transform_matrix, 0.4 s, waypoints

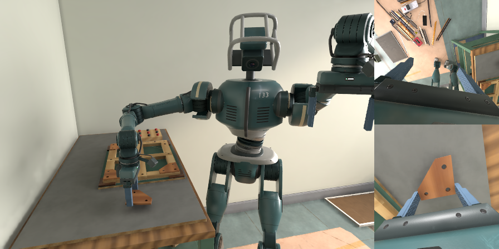R 486 -358 52, 0 0 -100, 95 31 0, 85. L 512 234 366, 0 0 -100, 0 -100 0, 110. Base. Camera 1148 56 529, -92 -29 -28, -30 96 -1
right matrix: -0.310 0.951 0.001 0.486 0.951 0.310 -0.001 -0.358 -0.001 0.001 -1.000 0.052; gripper: 0.085
left matrix: 1.000 0.001 0.001 0.512 0.001 -1.000 0.000 0.234 0.001 0.000 -1.000 0.366; gripper: 0.110
base: 0.000 0.000 0.000

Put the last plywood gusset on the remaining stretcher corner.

right matrix: 0.156 0.988 0.002 0.429 0.988 -0.156 0.000 -0.376 0.000 0.002 -1.000 0.082; gripper: 0.076
left matrix: 1.000 0.001 0.001 0.511 0.001 -1.000 0.000 0.234 0.001 0.000 -1.000 0.366
